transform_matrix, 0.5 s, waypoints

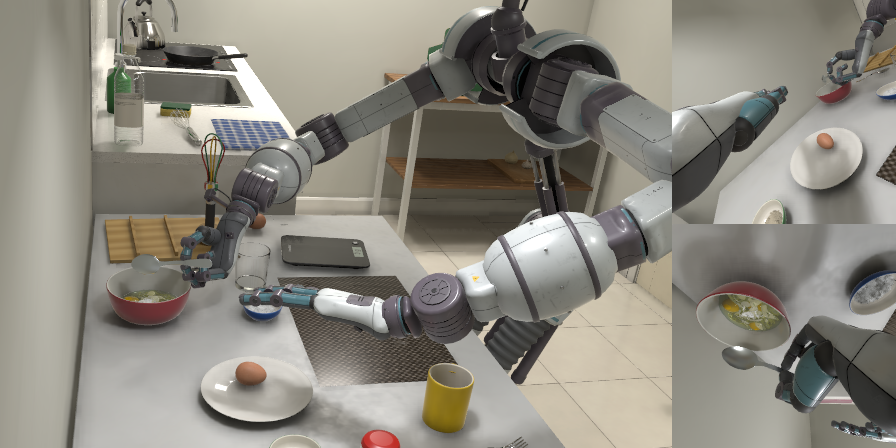R 805 224 140, 70 71 9, -15 27 -95, 0, tips 24 44 133, 28 67 135, 9 55 81. L 614 552 140, 43 -20 -88, -80 37 -48, 35, tips 73 -128 92, 38 -177 119, 6 -190 125. Base. Camera 853 1611 808, -23 -90 -37, -97 20 11
right matrix: 0.694 -0.155 0.703 0.805 -0.654 0.274 0.705 0.224 -0.302 -0.949 0.089 0.140; gripper: 0.000; thumb: 0.024 0.044 0.133; index: 0.028 0.067 0.135; middle: 0.009 0.055 0.081
left matrix: -0.421 -0.796 0.435 0.614 -0.907 0.370 -0.200 0.552 -0.002 -0.478 -0.878 0.140; gripper: 0.035; thumb: 0.073 -0.128 0.092; index: 0.038 -0.177 0.119; middle: 0.006 -0.190 0.125
base: 0.000 0.000 0.000

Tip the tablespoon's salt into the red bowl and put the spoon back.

right matrix: 0.703 -0.242 0.669 0.804 -0.678 0.055 0.733 0.223 -0.214 -0.969 -0.126 0.138; thumb: 0.025 0.048 0.132; index: 0.029 0.063 0.133
left index: 0.038 -0.177 0.120; middle: 0.006 -0.189 0.126
